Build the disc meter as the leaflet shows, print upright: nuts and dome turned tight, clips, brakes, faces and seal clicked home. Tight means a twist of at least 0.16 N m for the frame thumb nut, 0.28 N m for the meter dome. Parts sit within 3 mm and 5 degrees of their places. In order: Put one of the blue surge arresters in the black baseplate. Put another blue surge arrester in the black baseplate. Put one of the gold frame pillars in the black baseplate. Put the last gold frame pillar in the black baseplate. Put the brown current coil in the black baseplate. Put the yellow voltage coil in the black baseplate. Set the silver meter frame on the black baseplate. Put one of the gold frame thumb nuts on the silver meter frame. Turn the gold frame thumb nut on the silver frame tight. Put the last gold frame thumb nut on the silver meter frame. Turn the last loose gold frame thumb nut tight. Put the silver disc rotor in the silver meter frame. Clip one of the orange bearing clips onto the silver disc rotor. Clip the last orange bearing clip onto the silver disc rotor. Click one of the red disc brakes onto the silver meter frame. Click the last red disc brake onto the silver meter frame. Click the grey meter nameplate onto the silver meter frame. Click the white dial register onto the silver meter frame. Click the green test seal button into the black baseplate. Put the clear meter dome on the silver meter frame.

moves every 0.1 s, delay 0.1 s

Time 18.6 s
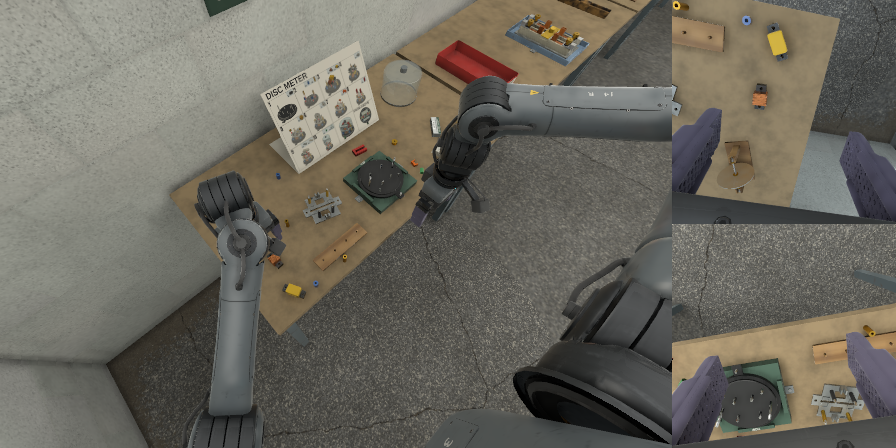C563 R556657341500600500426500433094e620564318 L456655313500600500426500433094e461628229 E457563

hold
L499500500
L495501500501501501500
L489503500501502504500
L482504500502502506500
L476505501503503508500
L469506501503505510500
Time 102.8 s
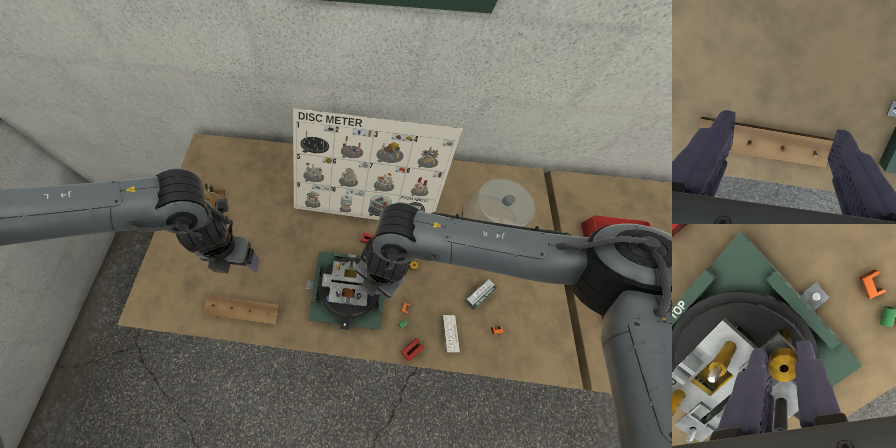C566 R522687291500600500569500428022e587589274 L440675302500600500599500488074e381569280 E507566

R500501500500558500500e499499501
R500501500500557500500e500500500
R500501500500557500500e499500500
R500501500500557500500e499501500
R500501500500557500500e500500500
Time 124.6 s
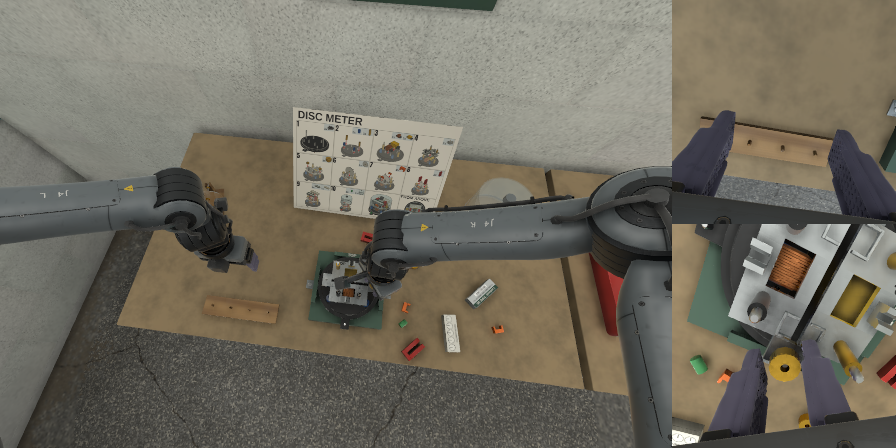C566 R522686291500600500443500582030e578569280 L440674302500600500599500488074e380568280 E507566

R500500500500492500500
R500500500500536500500
R500500500500554500500
R500500500500557500500
R500500500500558500500
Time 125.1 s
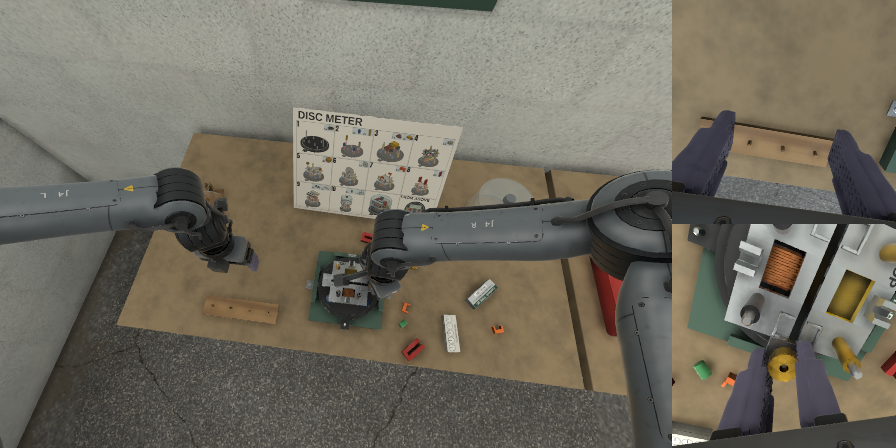C566 R522687291500600500480500598022e580572279 L440674302500600500599500488074e381568280 E507566

R500500500500558500500
R500499500500558500500
R500499500500558500500
R500499500500558500500
R500499501500558500500e505513495
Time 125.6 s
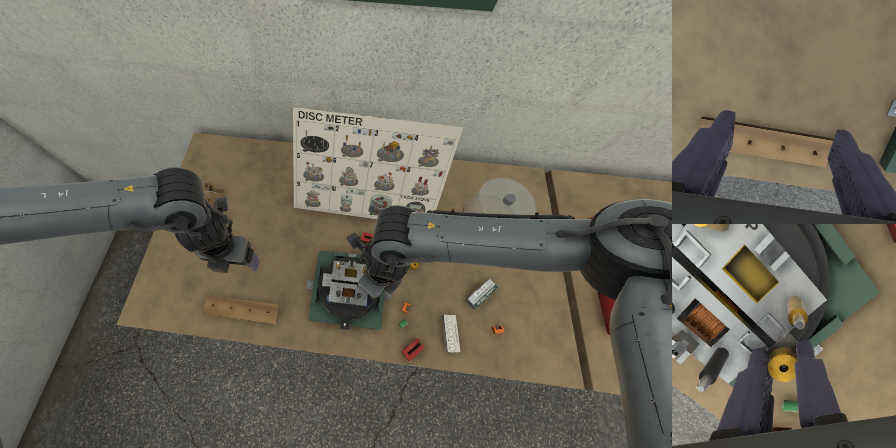C566 R522687291500600500579500561022e585582276 L440674302500600500599500488074e381568280 E507566

R500499501500558500500
R500499501500558500500
R500499500500557500500
R500499500500558500500e504511495
R500499501500558500500e501501499
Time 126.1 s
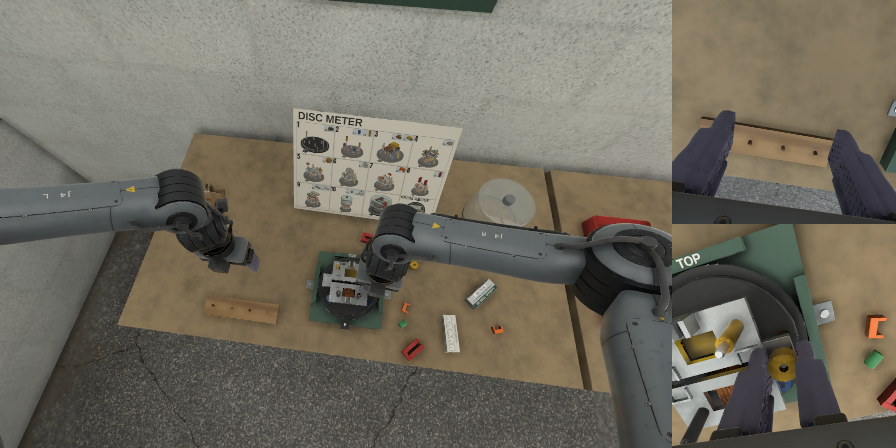C566 R522687291500600500594500466022e587589274 L440675302500600500599500488074e381569280 E507566

R500499501500557500500e500500500
R500499501501558500500e500498501
R500499500500558500500e500500500
R500499500500558500500e499497501
R501499501500558500500
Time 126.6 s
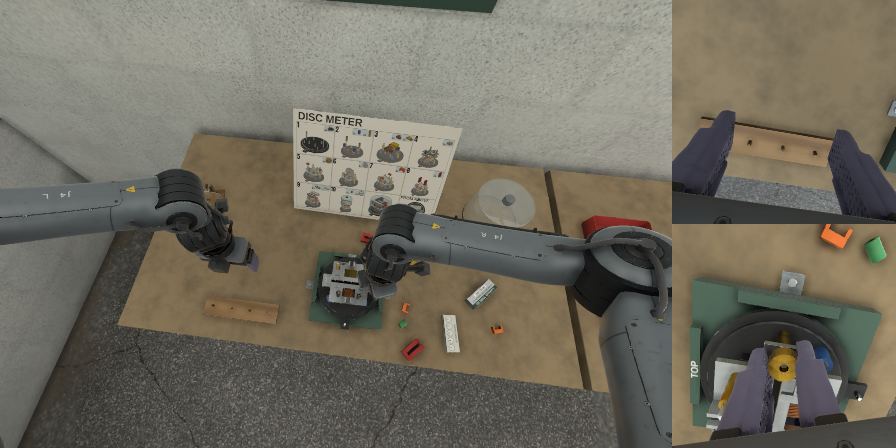C566 R522688291500600500501500400022e587590274 L440675302500600500599500488074e381569280 E507566

R500499501500559500500e499499501
R500499501500559500500e500498501
R500499501500558500500e500497501
R500499502500559500500e499501500
R501500502500560499500
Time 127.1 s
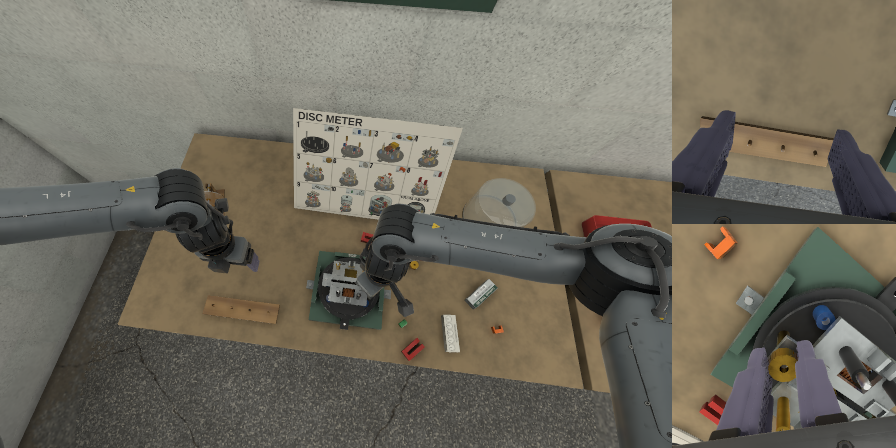C566 R522687291500600500411500454022e587590274 L440675302500600500599500488074e381569280 E507566

R501500501500556499500
R501500500500534500500
R501500500500512500500
hold
hold
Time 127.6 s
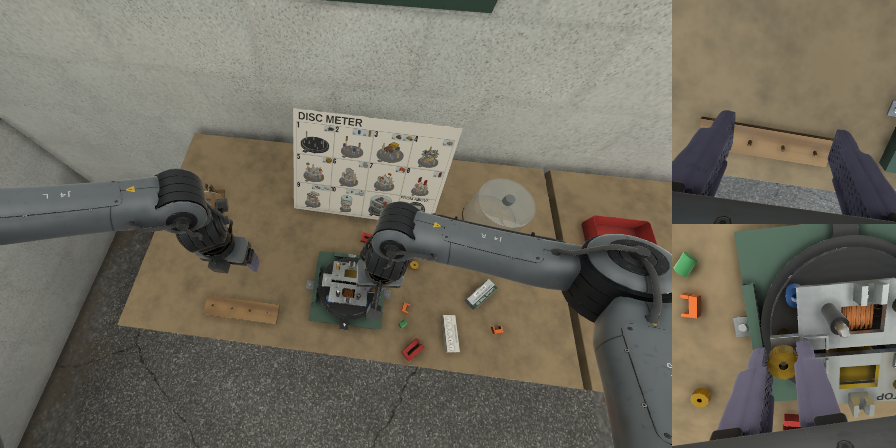C566 R522687291500600500400500504021e588594272 L440675302500600500599500488074e381569280 E507566

R501500500500501500510
hold
hold
hold
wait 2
R500494500500499500500e500491503
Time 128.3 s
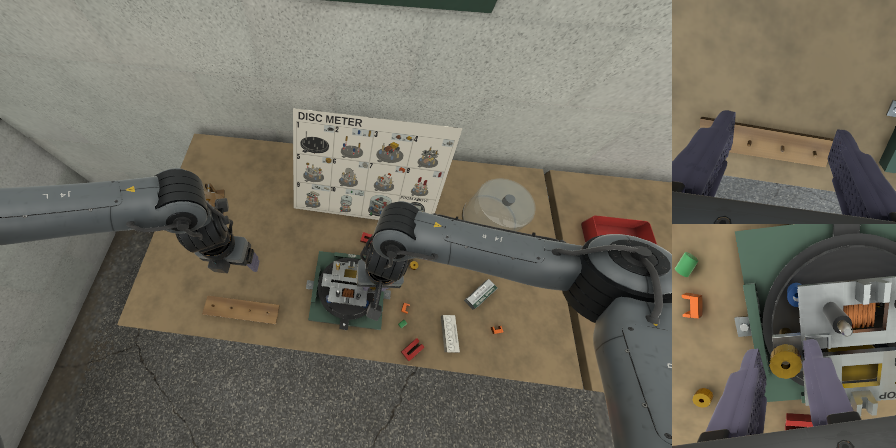C566 R522687291500600500400500505031e588594272 L440675302500600500599500488074e381569280 E507566

R500484500500497500500e500479507
R505481503500488500509e504475506
R513485507500473500500e509478502
R519492511500461500500e511483499
R521499512500456500500e512487497
